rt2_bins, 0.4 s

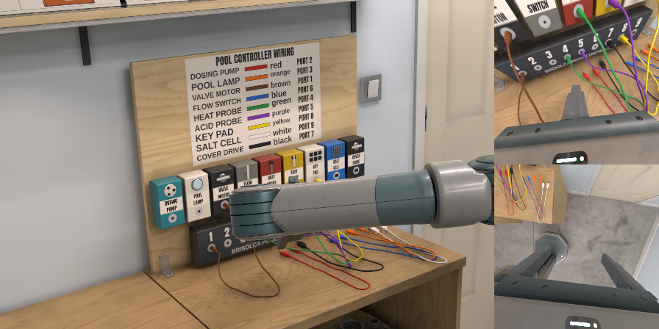R 424 -377 560, 0 0 -100, 0 -100 0, 128. L 696 292 76, 68 -18 -71, -26 -96 0, 0. Base. Camera -643 1184 783, 82 -49 -29, -53 -85 -5

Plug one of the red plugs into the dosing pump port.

0 128 128 128 128 128 128 0 147 109 106 128 128 127 255 128 128 128
